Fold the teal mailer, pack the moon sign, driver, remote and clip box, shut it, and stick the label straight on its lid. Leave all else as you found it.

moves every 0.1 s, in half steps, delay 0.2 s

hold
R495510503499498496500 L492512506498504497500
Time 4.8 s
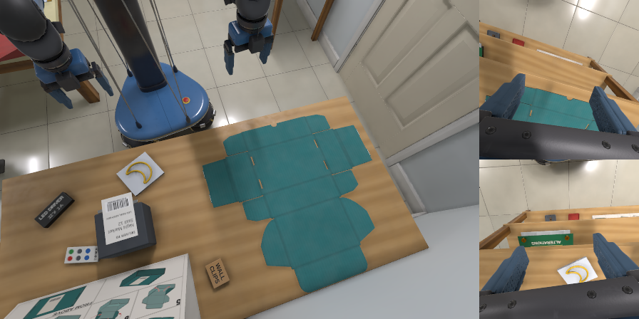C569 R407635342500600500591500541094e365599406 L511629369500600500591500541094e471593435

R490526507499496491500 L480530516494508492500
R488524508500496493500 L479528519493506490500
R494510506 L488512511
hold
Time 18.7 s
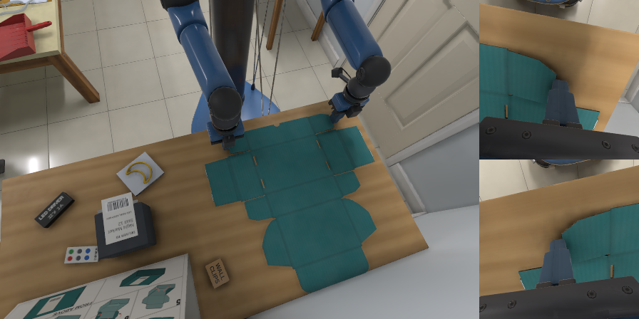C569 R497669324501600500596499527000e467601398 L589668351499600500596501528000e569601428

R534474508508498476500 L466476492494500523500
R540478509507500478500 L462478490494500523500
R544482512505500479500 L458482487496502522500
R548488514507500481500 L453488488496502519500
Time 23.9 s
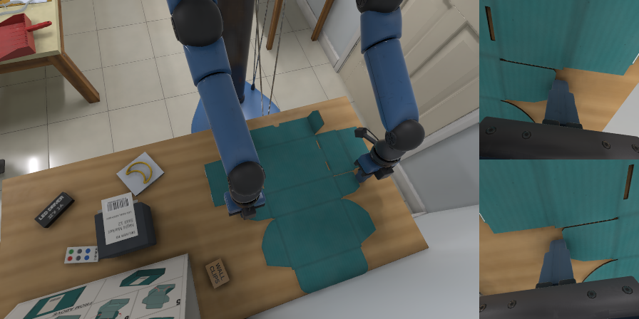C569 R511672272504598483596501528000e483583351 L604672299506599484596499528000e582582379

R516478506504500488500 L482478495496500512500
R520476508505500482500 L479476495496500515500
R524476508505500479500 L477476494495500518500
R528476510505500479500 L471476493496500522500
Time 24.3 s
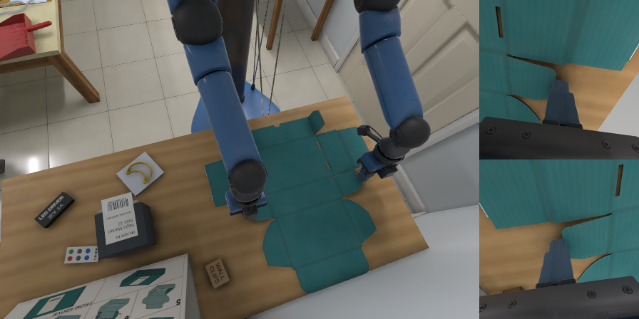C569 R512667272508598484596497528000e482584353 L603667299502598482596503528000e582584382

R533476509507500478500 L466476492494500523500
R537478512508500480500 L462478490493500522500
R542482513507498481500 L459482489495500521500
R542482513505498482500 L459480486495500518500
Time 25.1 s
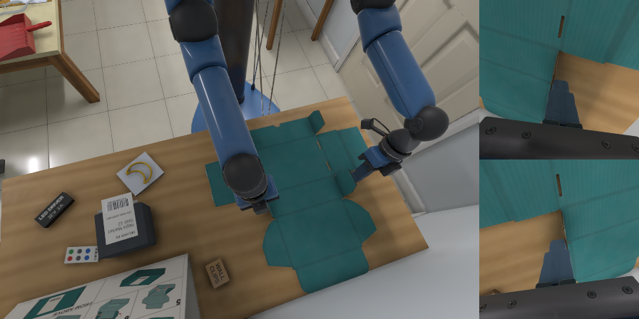C569 R526657276532594491592471527000e482586356 L589657295478594475592529527000e581586385

R544516512 L458518487
R534530508499500503500 L466530489501500497500
R524540508499500506500 L474540493500500493500
R517542508498500508500 L481542496502500492500
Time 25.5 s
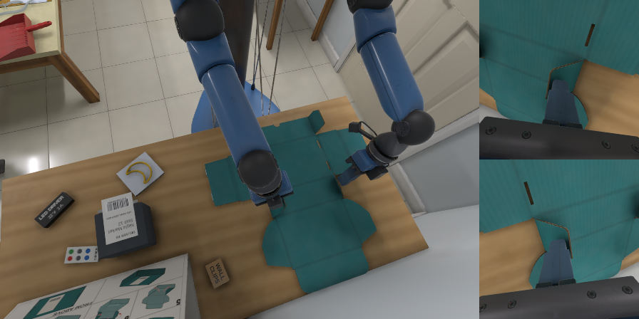C569 R535658279535593492591468527000e484585356 L580659292474593475591532526000e579585383

R513540506497500509500 L486540497503500491500
R509530503497500509500 L492530498503500491500
R503516501498500508500 L497516499502500492500
R499500498497500507500 L500500500501500494500
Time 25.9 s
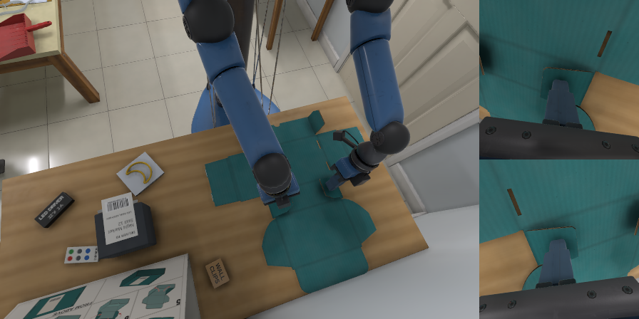C569 R540667280530595491593473527000e489582352 L576667291480595476593526527000e576582378

R494484499497500507500 L506484501501500494500
R481464496498500508500 L519462507502500492500
R466444492498500511500 L534444511504500488500
R453446488496500515500 L546446515504500485500
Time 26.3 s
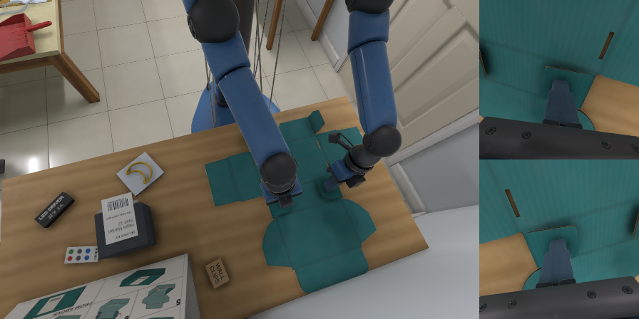C569 R539667280524597489594480527000e490582354 L576667291486596478594520527000e575583379

R447458485494500516500 L553458515505500482500
R443466483496500515500 L556466515506500484500
R448472484497500514500 L553472515504500488500
R470484491498500508500 L533484509503500493500
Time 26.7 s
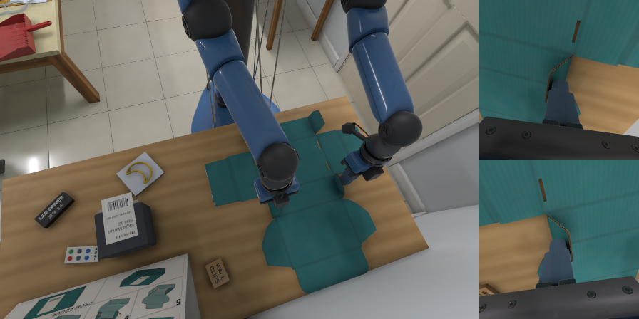C569 R530657278515598486595490528000e487585357 L585657294496598480596510527000e576585383

hold
hold
hold
hold
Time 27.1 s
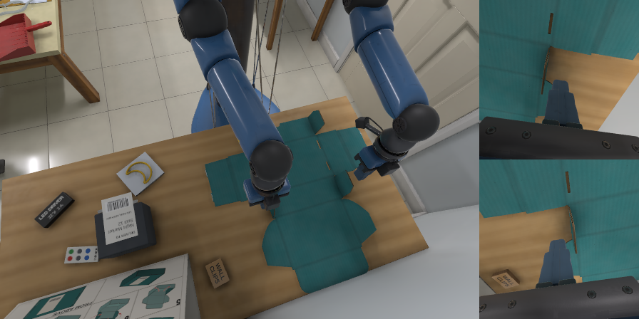C569 R523653276509598484596496528000e485586357 L592653296501598483596504528000e577586384

R457502519511500502516 L526502538509500503516
R414506541519500504531 L552506578519502507531
R399512551521500503500 L560512592520502508500
R403516553520500501540 L555516593517502508537
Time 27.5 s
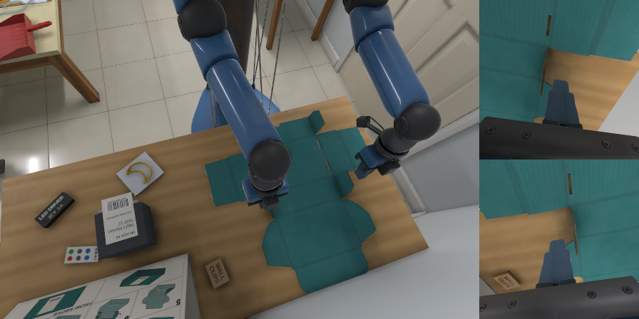C569 R520654277508599488596496528000e484587358 L595653299500599486596504528000e578586385

R410530553514500500500 L550530592512502507500
R421544551506500498531 L540544584504500507512
R441560542503500498500 L529560565
R463566527 L518566541499500503500
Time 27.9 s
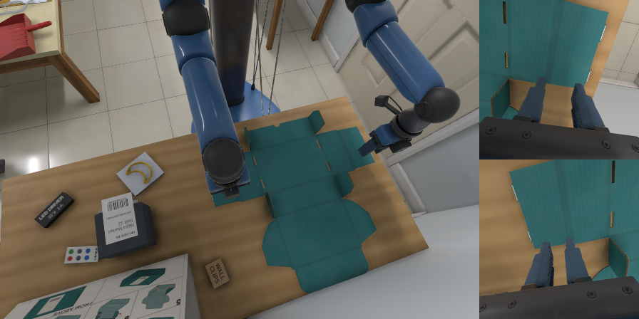C569 R499658288507600501596493527028e475592365 L607658319494600497596506527040e582591395

R482550512 L508550519
R497526502500500500500 L502526503
R502512499 L500512500
R503506501 L497506499
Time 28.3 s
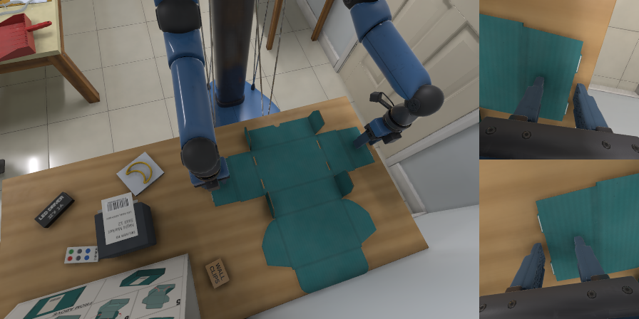C569 R489670295508600503596491527044e471595370 L611670329491600498596509527044e583594401

R508504504 L492502498
R513504506 L486502497
R516502506 L486502497
R513500506 L491500497
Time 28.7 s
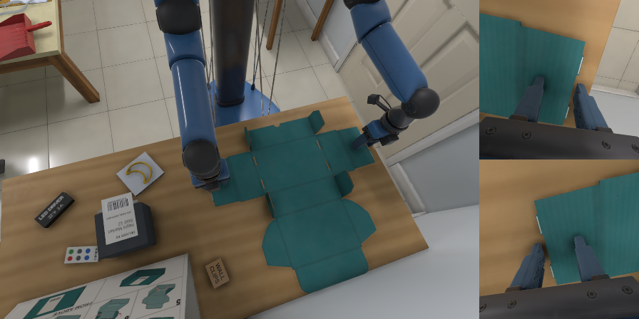C569 R490672295508600502596492527045e471595370 L610672329492600497596509527044e583594400

R512494504 L491494497
R512486504 L489486498
R512480504502500492500 L489478498499500506500
R515476504504500488500 L486476497498500511500
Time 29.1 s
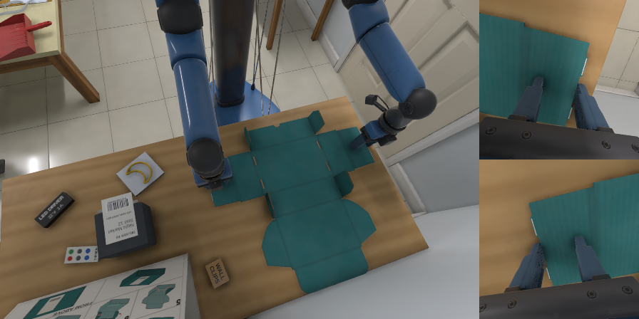C569 R491671295507600502596493527046e471595370 L609671328493600498596507527046e582594401

R518472505505498482500 L482472495495502518500
R521470505505498479500 L479470495495502521500
R524470508507500478500 L477470494494500523500
R529470507507500478500 L473472492494500523500
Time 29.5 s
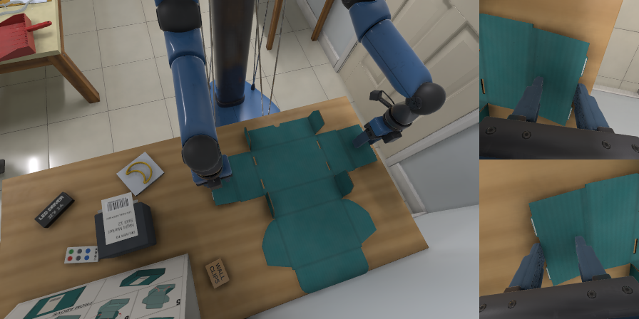C569 R492665295514599504595486527046e470595371 L608665328487599496595514527046e583594402

R533472509507500481500 L467474491495500518500
R538476510504500485500 L462476490497500514500
R542480513 L459480489498502511500
R542484513 L459484489
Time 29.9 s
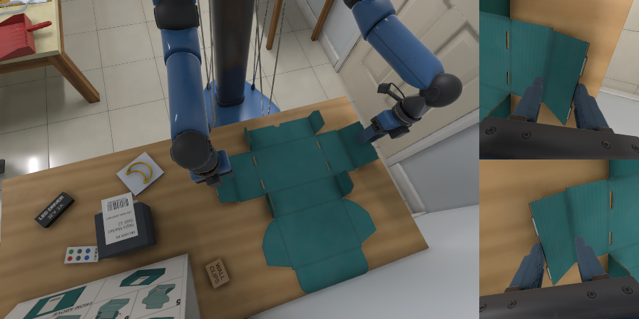C569 R496658296525597507593474526046e470595371 L604657327476597493593525527045e583594402

R526486507 L477486494
R503488501 L497488499
R468500492 L533500509500500500500
R441518484500500500500 L559516516
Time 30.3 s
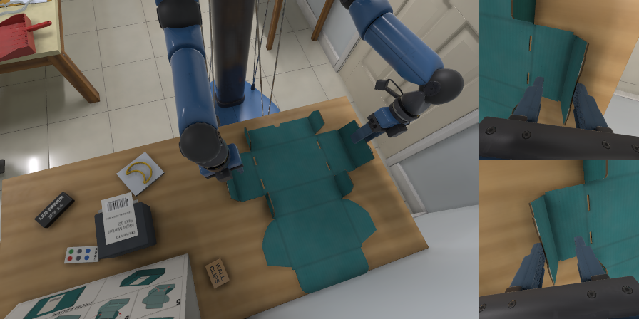C569 R502653298527596508592472526044e471596372 L599653325473596492592528526044e582595403

R447538485498500504500 L553536515501500497500
R467550491 L533550509501500494500
R489552498499500503500 L512554504
R506544501 L494546499
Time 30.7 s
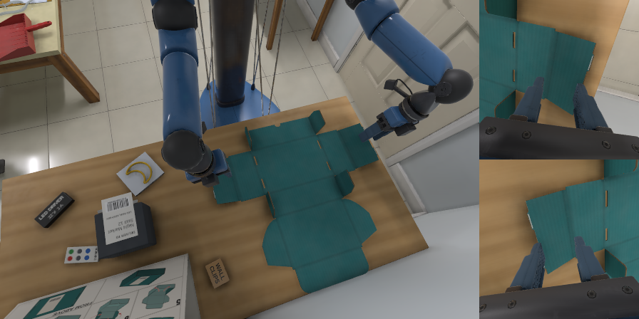C569 R493657295526596507593473526044e468595370 L608657328474596493593527526044e585594402

R521514505 L479514495
R527484508 L471484493
R532474512 L466472492
R529476512 L469476494
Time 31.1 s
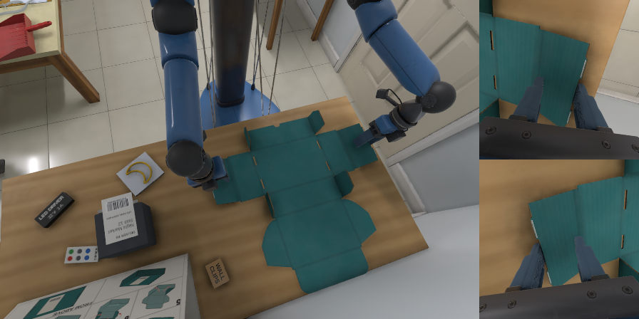C569 R493666295525597507593474526045e469595369 L608666328476597493593525526045e585593401

R523482506 L476482492
R519490504 L481490493
R511496502 L489496498
R506498501
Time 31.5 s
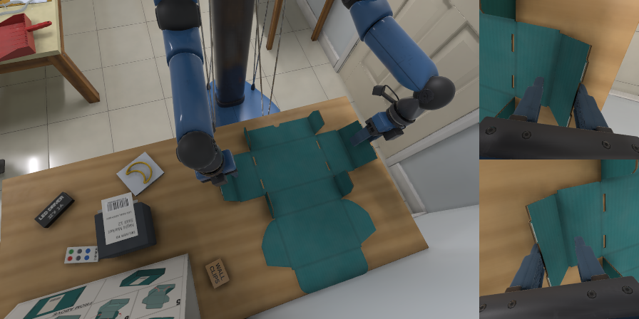C569 R499660297525597507593474526045e470595371 L601660326476597493593525526044e582594402

hold
R501500502500500500460 L500500500501500502460
R500500500500500500460 L500500500501500502460
R500500500500500500460 L499500498500500500460
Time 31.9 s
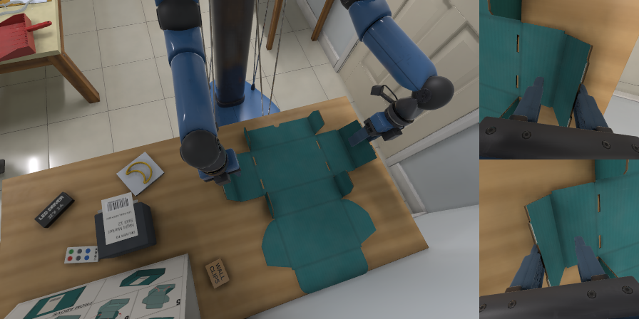C569 R500660297525597507593474526045e471595372 L600660326476597493593525526044e582594402

R500500500500500500461
hold
L500500500500500500470
hold
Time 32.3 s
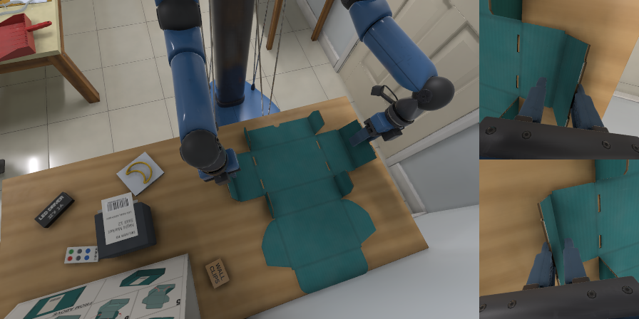C569 R500660297525597507593474526010e471595371 L600660326475597493593525526030e582594402

hold
hold
hold
R508488502498500504500 L489488498501500497500
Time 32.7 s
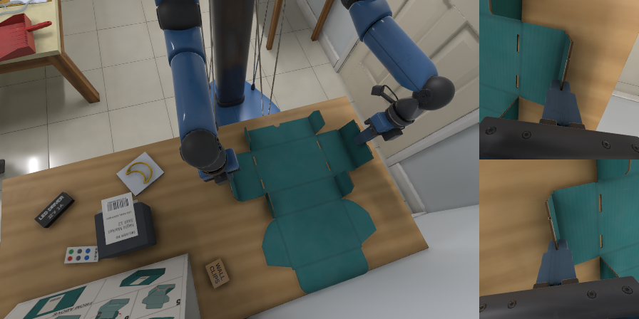C569 R500660297524597507593475526002e471595371 L601660326476597493593525526002e582594402

R517474503497500509500 L483474497503500491500
R523462506496500512500 L477464494503500486500
R530456509496500512500 L471456493504500488500
R537454512496500512500 L464454490502500489500
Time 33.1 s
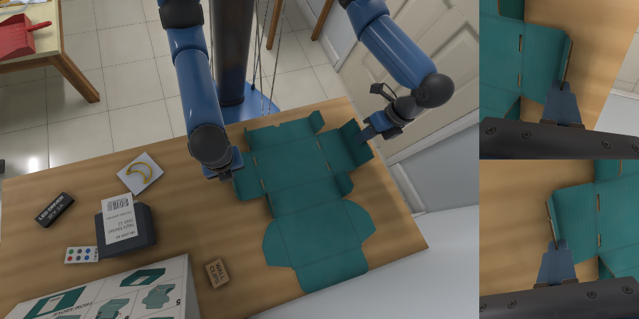C569 R502655298516599504595484527002e473596373 L599655325485599496595516527002e580595403

R542458513496500512500 L458458487504500488500
R551464514496500512500 L449464486504502485500
R558470514496500515500 L443470483504502485500
R563480515495500518500 L437478482503500483500
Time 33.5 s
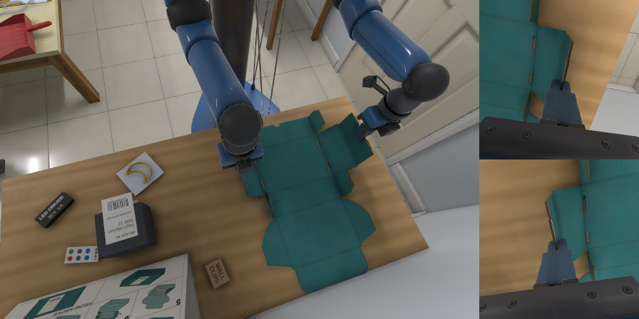C569 R508646300504600501596496527002e476595373 L592646324496600499596504527002e576595402

R564488517495500518500 L437488482505500482500
R562498516496500512500 L440498482504502485500
R552506513497500509520 L448504484502502489520
R532508508499500506500 L469506490
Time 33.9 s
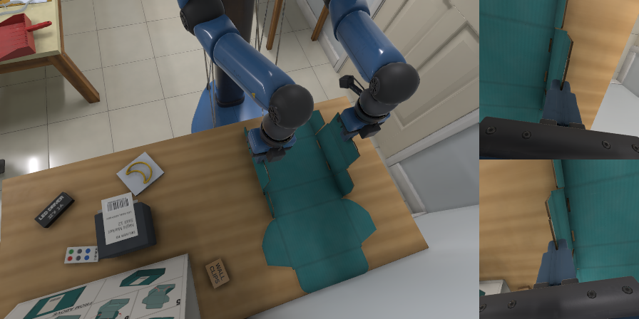C569 R521641304489599497596512527002e484594372 L579641320512599503595488527002e570594397

hold
hold
hold
L500500500500500500500
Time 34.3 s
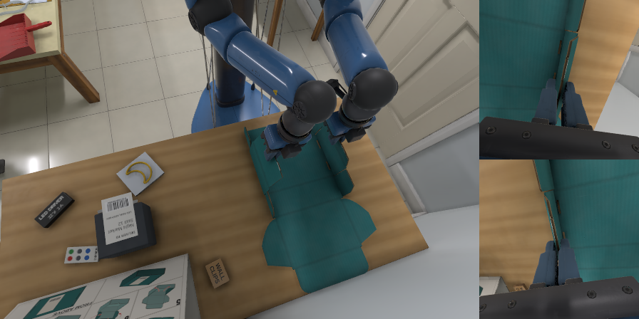C569 R527642305484599496595516527015e488592371 L574642319515599504595484527020e567593395

R498496501501500497500 L501496502498500501500
R489484498502500492500 L509484503497500509500
R479472495503500483500 L521474505497500517500
R476468492505500479500 L526468507495500518500
